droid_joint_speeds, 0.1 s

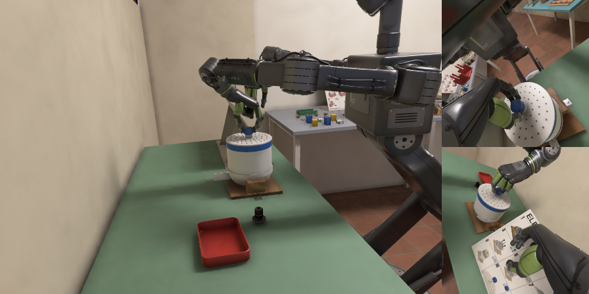R joints 105 65 -88 121 94 -63 15, 430 -184 231, 1 0 -100, 73 69 1, 32, tips 15 23 124, 24 70 126, 6 71 125, -10 41 66, -21 39 59. L joints 100 10 -96 50 131 -114 -122, 485 71 204, 0 -1 -100, 98 18 0, 23, tips 14 -27 124, 24 -65 125, 6 -66 125, -10 -43 56, -22 -41 51. Torso joints 394. Base. Camera 519 1033 457, 6 -95 -31, -100 -4 -7

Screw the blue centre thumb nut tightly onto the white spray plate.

[0.00, -0.01, 0.00, 0.00, 0.00, 0.00, 0.01, 0.66, 0.000, 0.000, 0.000, 0.000, 0.000, 0.000, 0.000, 0.000, 0.000, 0.000, 0.000, 0.000, 0.000, 0.000, 0.000, 0.05, -0.04, -0.13, -0.03, 0.03, -0.01, -0.15, 0.91, 0.000, 0.000, 0.000, 0.000, 0.000, 0.000, 0.000, 0.000, 0.000, 0.000, 0.000, 0.000, 0.000, 0.000, 0.000, 0.000, 0.000, 0.000, 0.00]
